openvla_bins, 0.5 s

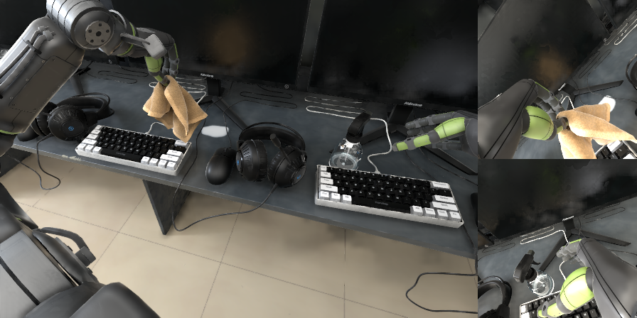R 331 -45 516, -64 15 75, 65 -41 64, 90, tips 15 -6 124, 21 99 125, 4 99 125, -13 100 122, -28 100 105. L -159 -179 579, -1 48 87, -44 78 -44, 0, tips 20 -38 124, 22 -56 125, 5 -49 120, -12 -48 117, -25 -51 106. Camera 478, 0 -73 -69

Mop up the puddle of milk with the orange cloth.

128 128 128 128 128 128 240 128 128 128 128 128 128 128 128 128 128 128 128 128 128 128 128 128 128 128 128 128 0 128 128 128 128 128 128 128 128 128 128 128 128 128 128 128
